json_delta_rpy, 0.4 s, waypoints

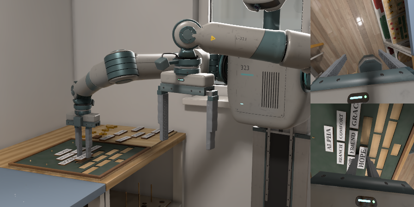R 395 -619 35, 0 0 -100, -26 97 0, 29. L 709 92 272, 0 0 -100, 0 -100 0, 128. Camera 1659 752 572, -77 -61 -18, -62 78 0

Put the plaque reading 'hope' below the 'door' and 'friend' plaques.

{"right": {"position": {"x": -0.7, "y": -1.6, "z": -3.2}, "rotation": {"roll": 0.0, "pitch": 0.0, "yaw": -0.2}, "grip": 0.17}, "left": {"position": {"x": 0.2, "y": 0.0, "z": -0.2}, "rotation": {"roll": -0.1, "pitch": 0.0, "yaw": 0.1}}}
